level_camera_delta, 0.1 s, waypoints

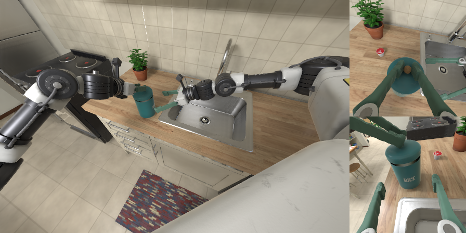R -75 445 480, -86 47 20, 23 0 97, 124. L -175 368 501, 30 57 76, 93 0 -37, 19. Camera 560, 0 77 64, 100 0 0

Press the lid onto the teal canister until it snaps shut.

R500499500 L500506500500501500481
